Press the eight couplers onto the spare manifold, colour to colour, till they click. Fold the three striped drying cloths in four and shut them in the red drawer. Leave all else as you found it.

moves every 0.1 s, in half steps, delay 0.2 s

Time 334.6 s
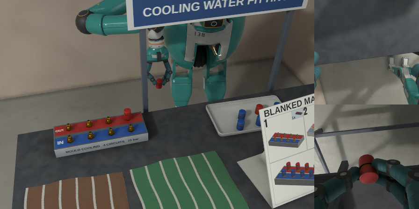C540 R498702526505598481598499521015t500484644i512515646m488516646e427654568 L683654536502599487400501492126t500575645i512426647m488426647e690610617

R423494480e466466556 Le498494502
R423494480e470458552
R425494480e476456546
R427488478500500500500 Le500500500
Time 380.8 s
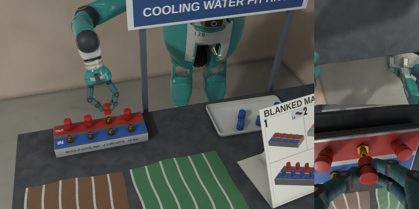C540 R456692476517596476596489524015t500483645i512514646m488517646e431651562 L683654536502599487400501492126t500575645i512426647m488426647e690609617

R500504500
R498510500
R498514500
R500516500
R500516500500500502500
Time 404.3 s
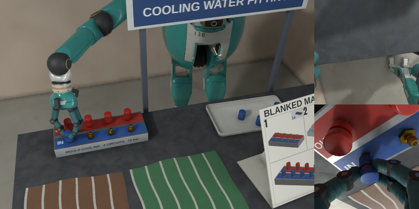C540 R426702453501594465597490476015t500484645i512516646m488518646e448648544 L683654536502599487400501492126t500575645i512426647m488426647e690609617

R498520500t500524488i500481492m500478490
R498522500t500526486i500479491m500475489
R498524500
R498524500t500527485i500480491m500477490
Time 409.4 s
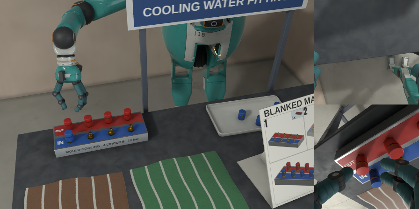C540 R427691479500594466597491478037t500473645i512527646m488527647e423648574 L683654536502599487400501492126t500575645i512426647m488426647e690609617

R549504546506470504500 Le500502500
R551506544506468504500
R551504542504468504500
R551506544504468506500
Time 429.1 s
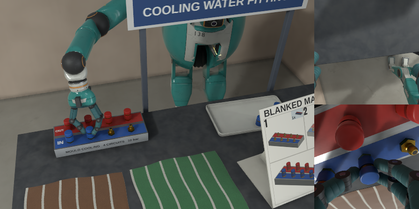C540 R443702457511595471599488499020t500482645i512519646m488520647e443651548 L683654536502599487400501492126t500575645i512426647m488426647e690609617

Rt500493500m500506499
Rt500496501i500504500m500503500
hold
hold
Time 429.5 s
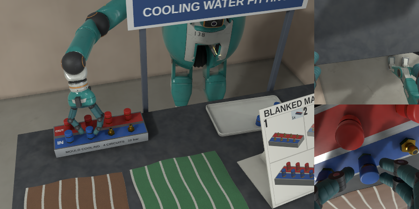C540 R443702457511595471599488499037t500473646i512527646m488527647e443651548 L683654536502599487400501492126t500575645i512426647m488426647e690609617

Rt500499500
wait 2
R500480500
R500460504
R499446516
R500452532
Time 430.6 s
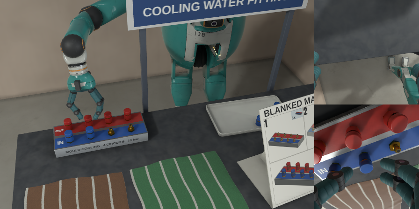C540 R443691468511595470599488498037t500472645i512527646m488526647e433648559 L683654536502599487400501492126t500575645i512426647m488426647e690609617

R508504581502496500500
R512504575502492504500
R517506569501482508500e470470556
R523508564501474510500
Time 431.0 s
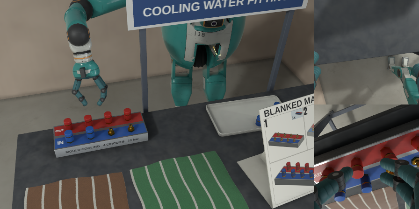C540 R444691485510595471599490501037t500472645i512527646m488526647e422645574 L683654536502599487400501492126t500575645i512426647m488426647e690609617

R527508562501472512500
R529510560503474512500
R538512559505484508500
R546514560508494505500
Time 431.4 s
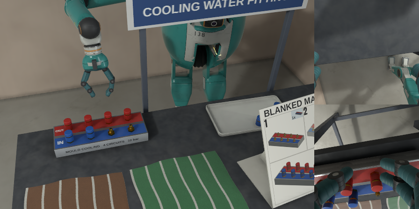C540 R450693499507596473598499520037t500472645i512527646m488526647e418639584 L683654536502599487400501492126t500575645i512426647m488426647e690609617

R550516560508500503500
R554516558510502503500
R560514555508504501500
R565514547506504500500
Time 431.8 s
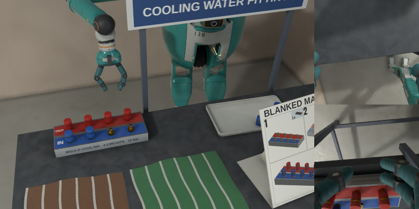C540 R461696512504598479598500522037t500472645i512527646m488526647e417636587 L683654536502599487400501492126t500575645i512426647m488426647e690609617

R571512538
R576510528502500500500
R579508522
R581508520
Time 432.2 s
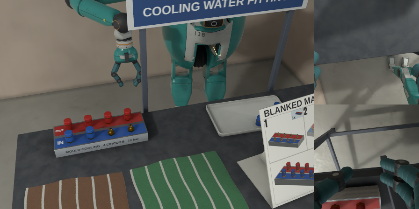C540 R476699521504598481598500520037t500472645i512527646m488526647e419642582 L683654536502599487400501492126t500575645i512426647m488426647e690609617

R583508520
R583510518
R581508514
R581508510
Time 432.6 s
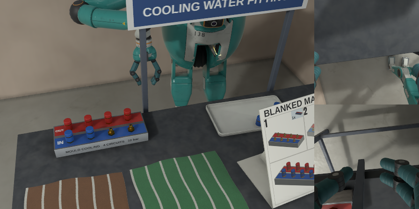C540 R494701525504598482598500520037t500472645i512527646m488526647e426653570 L683654536502599487400501492126t500575645i512426647m488426647e690609617

R580506500496496498500
R581504490492492497500
R580504480490490497500
R578504472488490497500
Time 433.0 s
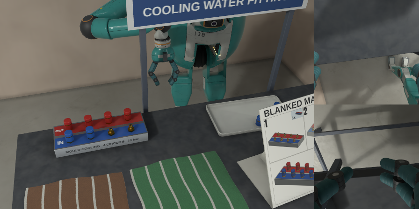C540 R512702525505598479597500523037t500472645i512527646m488526647e438661557 L683654536502599487400501492126t500575645i512426647m488426647e690609617

R579504470488492495500
R579504470488492495500
R579502470490490497500
R577500468492488497500
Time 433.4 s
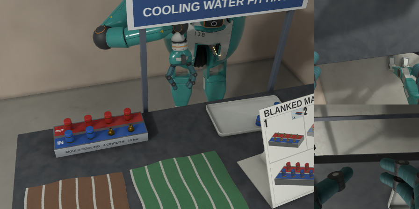C540 R529703519509595471596500529037t500472645i512527646m488526647e452666547 L683654536502599487400501492126t500575645i512426647m488426647e690609617

R577500464494486498500
R575502462496486498500
R575500462498488498500
R575498460498488498500
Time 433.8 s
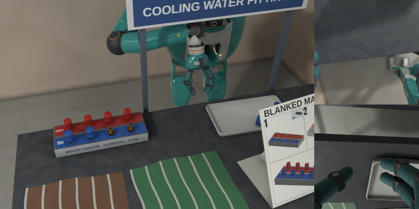C540 R546703511513594468592500539037t500472645i512527646m488526647e466667539 L683654536502599487400501492126t500575645i512426647m488426647e690609617

R575500460498486498500
R573500462498486498500
R573500462496486498500
R575500462496486498500
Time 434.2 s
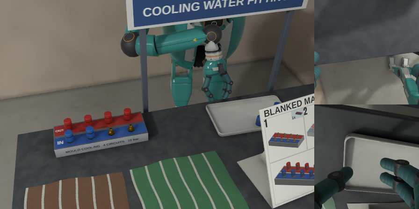C540 R562703502517594469588500547037t500472645i512527646m488526647e481665534 L683654536502599487400501492126t500575645i512426647m488426647e690609617

R575500462498486498500
R575498460498488498500
R575500460498488498500
R573500464498488498500
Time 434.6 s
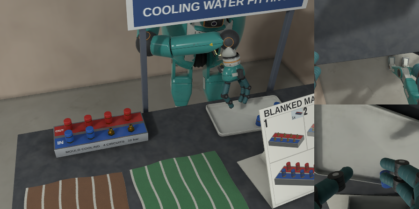C540 R578703493521593470583500556037t500472645i512527646m488526647e496662532 L683654536502599487400501492126t500575645i512426647m488426647e690609617

R558500470498490498500
R542500479498492498500
R521500490
R506500496
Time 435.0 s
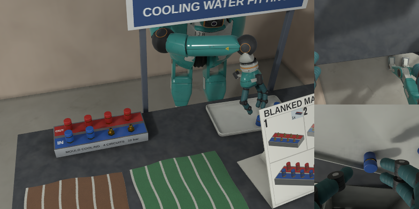C540 R591703487524593471578500562037t500472645i512527646m488526647e509658532 L683654536502599487400501492126t500575645i512426647m488426647e690609617

R500498498498500500500
hold
hold
hold
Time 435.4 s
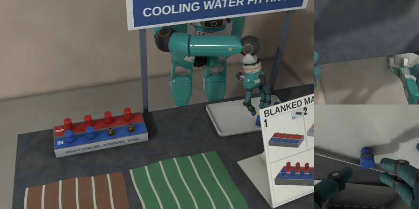C540 R592703486524592470578500563037t500472645i512527646m488526647e510658532 L683654536502599487400501492126t500575645i512426647m488426647e690609617

R500508500
R500514498
R502522494
R505528492500500498500
R507530492
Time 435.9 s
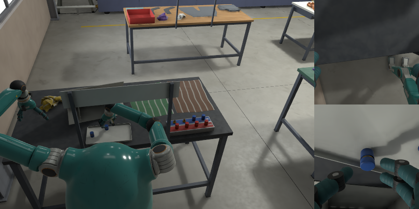C538 R422789556478592531418500442037t500472645i512527646m488526647e501742504 L329737511499599513600501502126t500575645i512426647m488426647e317692430

R494528508
R494522506
R498516504
R498508502
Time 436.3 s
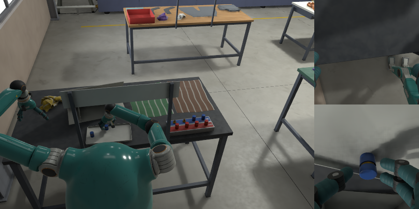C538 R421795558477592531418499442037t500472645i512527646m488526647e500745503 L329737511499599513600501502126t500575645i512426647m488426647e317692430

hold
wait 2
Rt500505500i500496500m500495500
hold
Rt500505500i500496500m500495500
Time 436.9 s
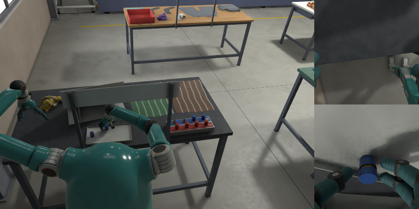C538 R421796558477592531419499442037t500472645i512527646m488526647e499745503 L329737511499599513600501502126t500575645i512426647m488426647e317692430

Rt500505500i500496500m500495500
Rt500505500i500496500m500495500
Rt500505500i500496500m500495500
Rt500505500i500496500m500494500
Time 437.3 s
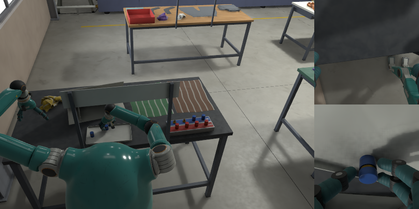C538 R421796558477592531419499442025t500479645i512522646m488520647e499745503 L329737511499599513600501502126t500575645i512426647m488426647e317692430

Rt500500499i500496500m500499500
Rt500499499i500496500
Rt500499500i500496500m500500499
Ri500496500
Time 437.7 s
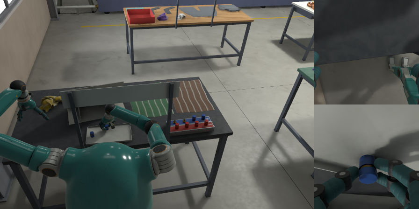C538 R421796558477592531419499442020t500481646i512517646m488518648e499745503 L329737511499599513600501502126t500575645i512426647m488426647e317692430

Rt500504499i500497499m500495498
Rt500514495i500492497m500488496
R500492498t500514494i500492496
R502476496502500500500t500516493i500490496m500487496
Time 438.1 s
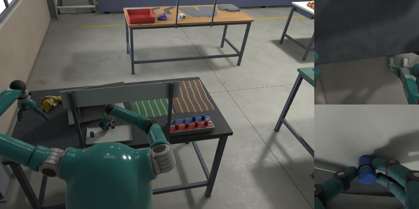C538 R421796558477592531418499442019t500480646i512515646m488517646e499745503 L329737511499599513600501502126t500575645i512426647m488426647e317692430

R508460486t500518492i500487495m500485495
R521456470500502498500t500518492m500483494
R537464461500504498500i500486494m500482493
R555478457498510498500t500519492i500485494m500481493
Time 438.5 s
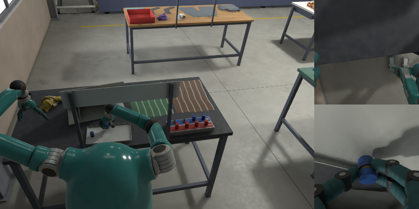C538 R422790556477592532418500442016t500483644i512514646m488517647e503743504 L329737511499599513600501502126t500575645i512426647m488426647e317692430

R567492457498514500500t500522490i500483493m500479492
R573500457498514500500t500525488i500481492m500477490
R577504457496512498500t500526486i500481491
R577502457496512498500t500526487m500476489
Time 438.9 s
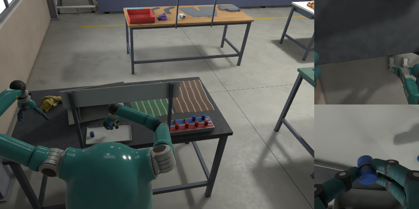C538 R434786546480592534414500449015t500483644i512513646m488516647e517746503 L329737511499599513600501502126t500575645i512426647m488426647e317692430

R575502459498514498500
R575502459498514498500
R575502459496514498500
R575502459496514498500
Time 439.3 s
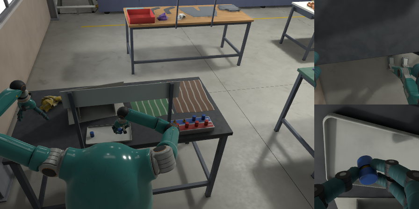C538 R450786537484593534410500457015t500483644i512513646m488516647e532749500 L329737511499599513600501502126t500575645i512426647m488426647e317692430

R575502459498514498500
R575502457498514498500
R575502459496512498500
R575500461496512498500
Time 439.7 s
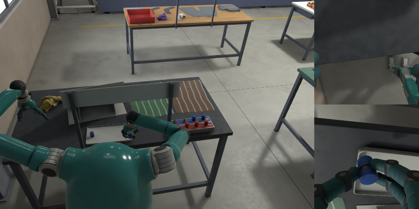C538 R467787528488593534406500467014t500483644i512513646m488516647e546751493 L329737511499599513600501502126t500575645i512426647m488426647e317692430

R575500463494512498500t500523489i500483492m500478490
R577498463490510498500t500517493i500487495m500482493
R577498465488510498500
R577496465486510496500
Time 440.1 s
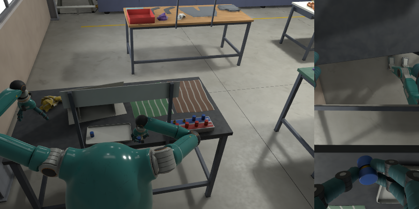C538 R483787519492595531403500475015t500483644i512513646m488516647e560749485 L329737511499599513600501502126t500575645i512426647m488426647e317692430

R577496469486510496500
R576496473488508498500t500519491i500486494m500481491
R578496481490506498500t500518492i500487495m500482492
R582494491494504498500
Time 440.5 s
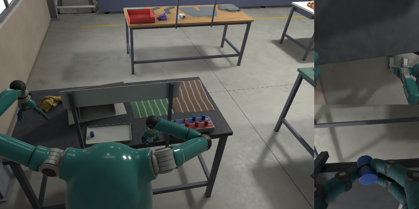C538 R500786512496597523402500483015t500483644i512513646m488516647e574744474 L329737511499599513600501502126t500575645i512426647m488426647e317692430

R584492504
R582492511
R584492515
R584492515
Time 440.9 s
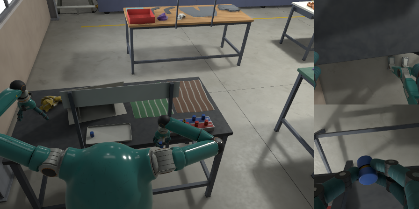C538 R518784510497598519401500485015t500483644i512513646m488516647e585734460 L329737511499599513600501502126t500575645i512426647m488426647e317692430

R582492515
R582492517
R580490523
R575488531504500500500
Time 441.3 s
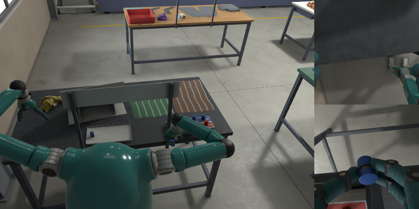C538 R536783514497598519401500485015t500483644i512513646m488516647e590723448 L329737511499599513600501502126t500575645i512426647m488426647e317692430

R569486541506498500500
R563484549508496500500
R557482557508496502500
R549480561508498502500
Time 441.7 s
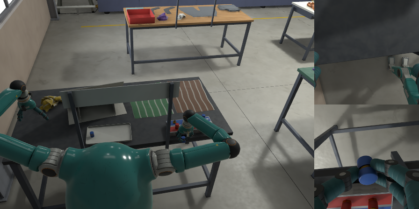C538 R552780521497598522401500484015t500483644i512513646m488516647e591718444 L329737511499599513600501502126t500575645i512426647m488426647e317692430

R533480565508498506500
R515480570504500512500
R499480576502500514500
R487484580502500512500t500519492m500481492
